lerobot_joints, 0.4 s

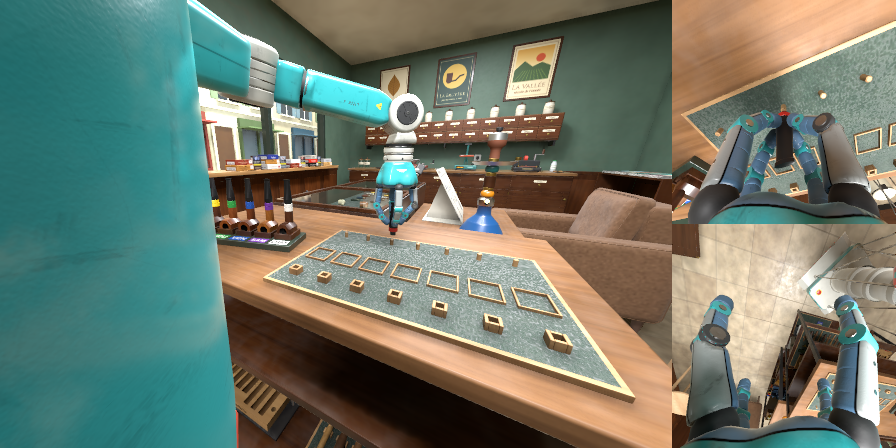R joints 90 83 -53 121 118 -105 -26, 342 -299 1128, 0 0 -100, 0 100 0, 126, tips 0 -73 123, 72 0 123, 0 72 123, -72 0 123. L joints 80 77 -84 88 -80 77 -10, 494 427 929, 0 -1 -100, 80 -60 1, 14, tips 0 14 123, 13 0 123, 0 -14 123, -14 0 123. Torso joints 425. Base. Head 58 16. Camera 126 80 1064, 50 82 -28, 85 -53 0
{"right_j1.pos": 89.6, "right_j2.pos": 83.3, "right_j3.pos": -52.6, "right_j4.pos": 121.2, "right_j5.pos": 118.4, "right_j6.pos": -104.9, "right_j7.pos": -26.1, "right_grip.pos": 100, "right_thumb_x.pos": 0.0, "right_thumb_y.pos": -72.6, "right_thumb_z.pos": 123.2, "right_index_x.pos": 72.4, "right_index_y.pos": 0.0, "right_index_z.pos": 123.3, "right_middle_x.pos": 0.0, "right_middle_y.pos": 72.4, "right_middle_z.pos": 123.3, "right_ring_x.pos": -72.4, "right_ring_y.pos": 0.0, "right_ring_z.pos": 123.3, "left_j1.pos": 80.3, "left_j2.pos": 77.0, "left_j3.pos": -84.5, "left_j4.pos": 88.3, "left_j5.pos": -79.8, "left_j6.pos": 77.2, "left_j7.pos": -10.1, "left_grip.pos": 11, "left_thumb_x.pos": 0.0, "left_thumb_y.pos": 13.7, "left_thumb_z.pos": 122.8, "left_index_x.pos": 12.6, "left_index_y.pos": 0.0, "left_index_z.pos": 123.0, "left_middle_x.pos": 0.0, "left_middle_y.pos": -13.8, "left_middle_z.pos": 123.3, "left_ring_x.pos": -14.3, "left_ring_y.pos": 0.0, "left_ring_z.pos": 122.6, "t1.pos": 424.7, "forward.pos": 0.0, "left.pos": 0.0, "turn_left.pos": 0.0, "pan.pos": 58.3, "tilt.pos": 16.5}

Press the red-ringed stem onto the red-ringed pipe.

{"right_j1.pos": 89.6, "right_j2.pos": 83.3, "right_j3.pos": -52.6, "right_j4.pos": 121.3, "right_j5.pos": 118.4, "right_j6.pos": -104.8, "right_j7.pos": -26.0, "right_grip.pos": 100, "right_thumb_x.pos": 0.0, "right_thumb_y.pos": -72.5, "right_thumb_z.pos": 123.2, "right_index_x.pos": 72.3, "right_index_y.pos": 0.0, "right_index_z.pos": 123.3, "right_middle_x.pos": 0.0, "right_middle_y.pos": 72.3, "right_middle_z.pos": 123.3, "right_ring_x.pos": -72.3, "right_ring_y.pos": 0.0, "right_ring_z.pos": 123.3, "left_j1.pos": 88.6, "left_j2.pos": 83.0, "left_j3.pos": -82.9, "left_j4.pos": 89.9, "left_j5.pos": -75.6, "left_j6.pos": 86.8, "left_j7.pos": -10.4, "left_grip.pos": 0, "left_thumb_x.pos": 0.0, "left_thumb_y.pos": 3.3, "left_thumb_z.pos": 117.5, "left_index_x.pos": -1.3, "left_index_y.pos": 0.0, "left_index_z.pos": 115.3, "left_middle_x.pos": 0.0, "left_middle_y.pos": 2.0, "left_middle_z.pos": 114.8, "left_ring_x.pos": -1.1, "left_ring_y.pos": 0.0, "left_ring_z.pos": 115.7, "t1.pos": 425.1, "forward.pos": 0.0, "left.pos": 0.1, "turn_left.pos": 0.0, "pan.pos": 58.3, "tilt.pos": 16.5}
